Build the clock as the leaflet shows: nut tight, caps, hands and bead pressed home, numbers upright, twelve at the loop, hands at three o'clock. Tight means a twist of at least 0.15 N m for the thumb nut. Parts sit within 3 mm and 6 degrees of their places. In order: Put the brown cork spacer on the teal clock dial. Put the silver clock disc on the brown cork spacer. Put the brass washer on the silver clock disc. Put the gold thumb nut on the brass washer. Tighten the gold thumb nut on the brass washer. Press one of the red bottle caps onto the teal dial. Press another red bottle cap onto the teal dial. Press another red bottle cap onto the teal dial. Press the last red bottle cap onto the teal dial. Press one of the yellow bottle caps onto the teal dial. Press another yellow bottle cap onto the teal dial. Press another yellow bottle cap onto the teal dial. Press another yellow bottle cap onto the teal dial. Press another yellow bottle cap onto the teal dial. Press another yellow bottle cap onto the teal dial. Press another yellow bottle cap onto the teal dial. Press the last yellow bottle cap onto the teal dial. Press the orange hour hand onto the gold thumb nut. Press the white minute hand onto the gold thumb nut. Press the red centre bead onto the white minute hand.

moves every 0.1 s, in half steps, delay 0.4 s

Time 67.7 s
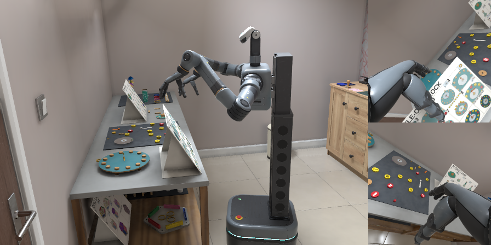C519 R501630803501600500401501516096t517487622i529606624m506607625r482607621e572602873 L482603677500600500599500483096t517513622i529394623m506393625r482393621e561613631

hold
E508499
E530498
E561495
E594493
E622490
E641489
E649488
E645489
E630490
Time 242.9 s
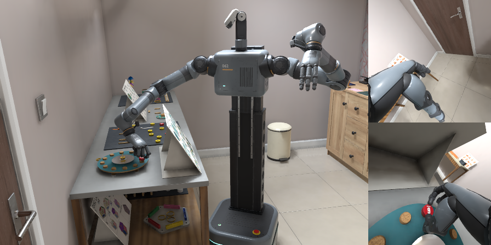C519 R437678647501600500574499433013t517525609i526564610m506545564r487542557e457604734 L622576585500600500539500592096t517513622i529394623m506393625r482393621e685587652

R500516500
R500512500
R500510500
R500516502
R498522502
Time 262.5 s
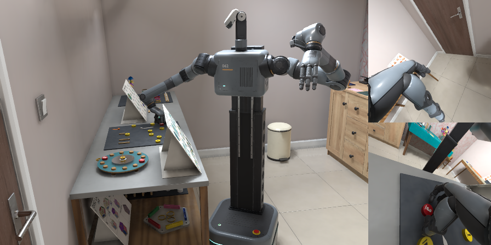C519 R449686814500600500587500450020t517521607i526572609m506543575r487540567e499596803 L622576585500600500538500592096t517513622i529394623m506393625r482393621e685587652

Rt500501500i500500501
Rt500506498i499494497m500500499r500500499
Rt501513495i499487493m500500497r500500497
Rt502518493i499483490
R500496500m500500497r500500497
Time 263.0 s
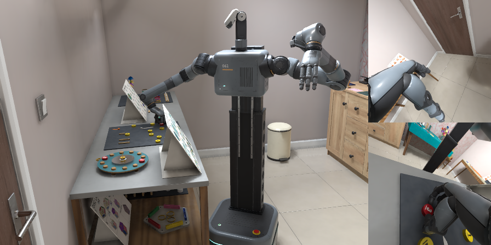C519 R449685814500600501587501450014t517524608i526565609m506543575r487540567e500596803 L622576585500600500539500592096t517513622i529394623m506393625r482393621e685587652

R496490496t502520492i498481489m500500497r500500497
R481476473498508500500m500500497r500500497
R463466444498516500500t503520491m500500497r500500497
R450472416500524500500
R441482399500528500500m500500497r500501497e475504487
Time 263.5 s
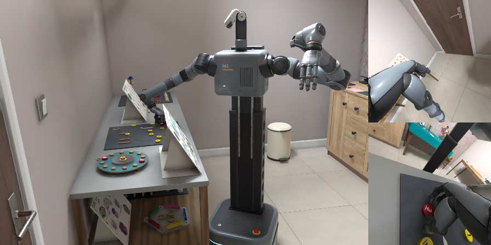C519 R449685814500600501587501450013t517525608i526565609m506543571r487540563e500596803 L622576585500600500539500592096t517513622i529394623m506393625r482393621e685587652

R441488389500530500500
R443490388500532500500
R449490386498532500500m500501498r500501498
R453490384498532500500
R457492384498532502500e481514481
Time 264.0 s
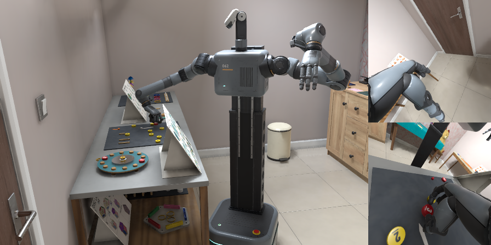C519 R437679794500600500576501435013t516525609i526565609m506544567r487541559e495596801 L622576585500600500539500592096t517513622i529394623m506393625r482393621e685587652

R459492380498532502500
R465494379500532500500
R469496377500534500500
R475496379498534502500
R479496379498532502500e483514479
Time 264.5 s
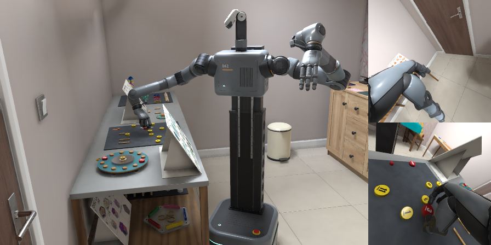C519 R425676766500600500556500417013t516525609i526565609m506544565r487542556e490600796 L622576585500600500538500592096t517513622i529394623m506393625r482393621e685587652

R485498377500532500500e479512477
R486498374500532500500e479514473
R492500374498532502500t505520490m500501499r500501500e479516471
R496500376498532502500
R500502376500532502500
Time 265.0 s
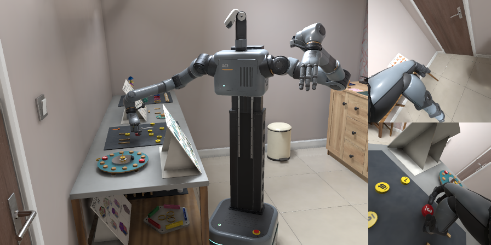C519 R417675730500600500526500403013t516525609i526565609m506545565r487542556e483606788 L622576585500600500539500592096t517513622i529394623m506393625r482393621e685587652

R503502382500530502500
R506504400498526502500
R506506420498520502500
R506510448500512500500
R505510470500508500500
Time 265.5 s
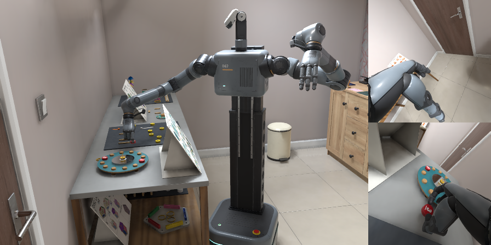C519 R416675697500600500497500400014t517525609i526565609m506545564r486543556e477610778 L622576585500600500538500592096t517513622i529394623m506393625r482393621e685587652

R501508488
hold
hold
hold
hold
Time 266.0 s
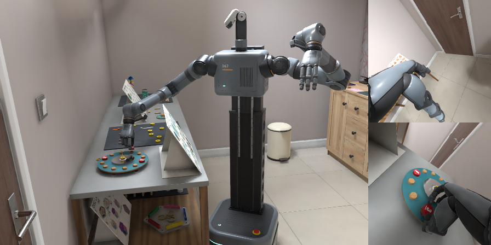C519 R417676681500600500483500401014t518525609i526565609m506545564r486543556e475614772 L622576585500600500538500592096t517513622i529394623m506393625r482393621e685587652

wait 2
R498502498500508500500
R498506498502514502500
R498512498502510502500
R500516500
R500516500
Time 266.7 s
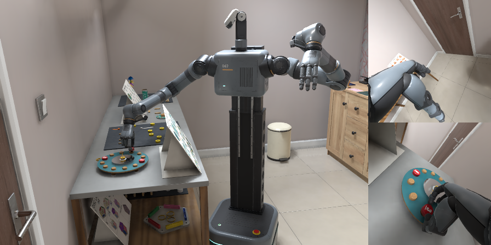C519 R417677680500600499482499402014t518525609i526565609m506545564r486543556e475614772 L622576585500600500539500592096t517513622i529394623m506393625r482393621e685587652

R500512500
R500512500
R500514502
R502520502
R502526504
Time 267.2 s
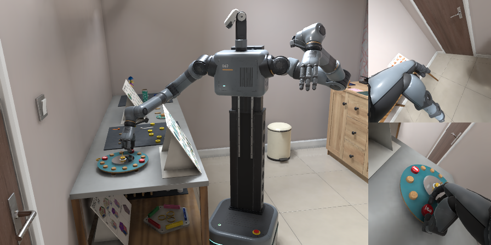C519 R416680680499600500476500403014t518525609i526565609m506545564r486543556e476616771 L622576585500600500539500592096t517513622i529394623m506393625r482393621e685587652

R500530504
R500536504t502519492
hold
hold
hold
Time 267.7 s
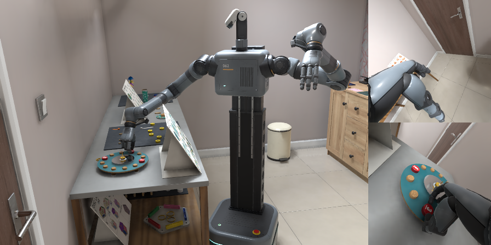C519 R416681680498600500476499403014t518525607i526566609m506545564r486543556e476616771 L623576586499600500539501592096t517513622i529394623m506393625r482393621e685587652

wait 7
R502526504t501510497i499489496
R502518502t500501500i500499500
R502508502t500499500i500501500
R502502502i500500501
R500498502t500498500i500501500
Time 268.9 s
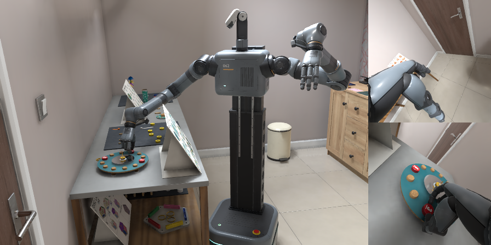C519 R416681680498600499476499403014t518525607i526566608m506545564r486543556e476617770 L623576586499600499539501592096t517513622i529394623m506393625r482393621e685587652

R500498502t500497500i500502500
Rt500496500i500505499
Ri500505500m500500501r500500501
Rt500498501m500499505r500499505
R500500500m500498507
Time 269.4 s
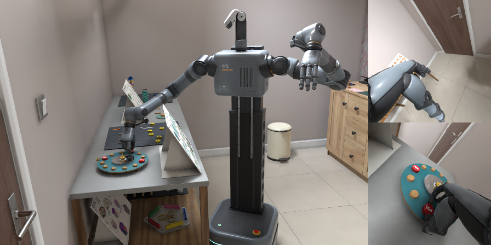C519 R416681680499600500476500403016t517524607i526567609m506545564r486543556e476616771 L622576585500600500538500592096t517513622i529394623m506393625r482393621e685587652

R500490500m500499507r500499505
R502480506t500497500i500503500m500500506r500499505
R509474532500498500500m500500504r500499505
R521474561500494498500t500498500m500500503r500499504
R530480587500492498500
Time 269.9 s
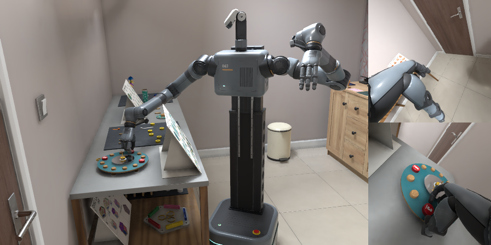C519 R416681680499600500476500403021t517520607i526572608m506544570r487542561e476616771 L622576585500600500538500592096t517513622i529394623m506393625r482393621e685587652

R538488600500490500500
R547496606500490498500
R553498602500488498500
R558500597502488498500
R564502595502488498500
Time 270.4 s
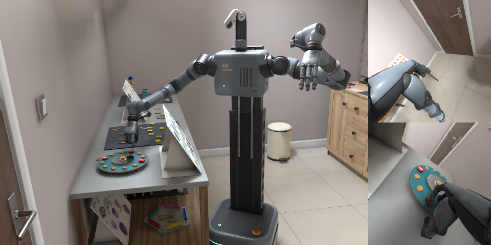C519 R421675695499600500481500402025t517518607i527575609m506544574r487541566e480611782 L622576585500600500539500592096t517513622i529394623m506393625r482393621e685587652

R570504591500490498500e596498540
R576506587500490498500e615526523
R582508580502488498500e622538507
R585508576502488498500e624536494
R589510570500488498500e625532480
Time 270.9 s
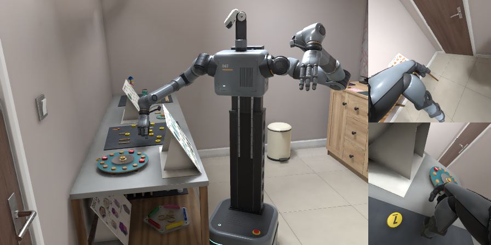C519 R436674722500600501491501400025t517518607i527575609m506544575r487540567e498602799 L622576585500600500539500592096t517513622i529394623m506393625r482393621e685587652

R593512566500490498500e617514479
R597514558502490498500e600484490
R596514552502490498500e590474490
R584514540500490498500e581490474
R565514529500492498500e570510461
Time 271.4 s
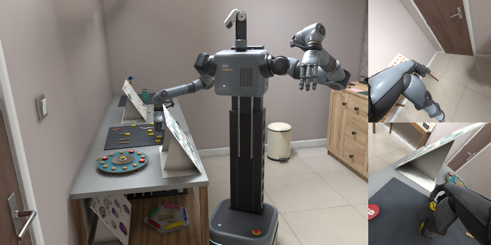C519 R459676742500600500501500400025t517518607i527575609m506544575r487540567e531610801 L622576585500600500538500592096t517513622i529394623m506393625r482393621e685587652

R543514516e547514466
R524512509e525510479
R512508503e508504492
Re500500498
R500500500
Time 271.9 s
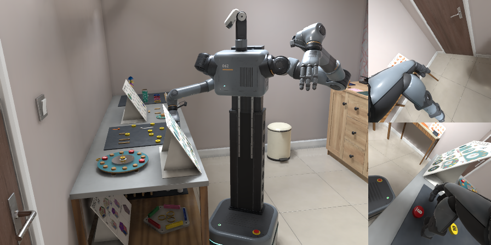C519 R481680754500600501509501400025t517518607i527575609m506544575r487540567e558608793 L622576585500600500538500592096t517513622i529394623m506393625r482393621e685587652

hold
hold
hold
hold
R500508504498496500500
R500518504498494500500t500503500i500498500
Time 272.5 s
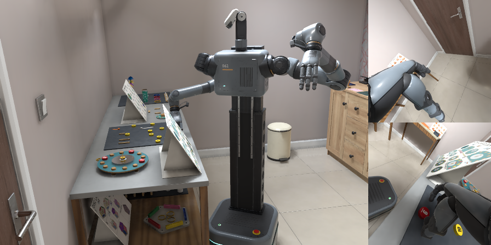C519 R482681755500600501509501400025t517518607i527575609m506544575r487540567e559608792 L622576585500600500538500592096t517513622i529394623m506393625r482393621e685587652

R500522502e490500506
R500522502t501507499i500493499m500500497r500500498e490496508
R500514502t500503500i500496500m500500501r500499500e494496506
Rt500503500i500496500m500500501
Ri500496501r500500501
Rt500501500
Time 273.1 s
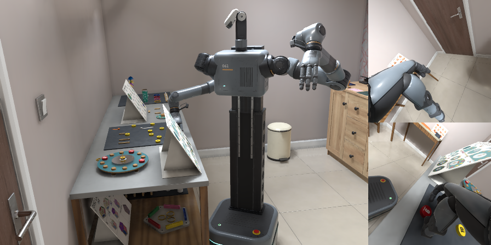C519 R482684755500600500511500401022t517520607i526573608m506544575r487540567e557608794 L622576585500600500539500592096t517513622i529394623m506393625r482393621e685587652

Rt500502500i500496500
Rt500503500i500495500
Ri500495500
Rt500503499i500497498m500500499r500500499
R500502500i500497498m500500498r500500498
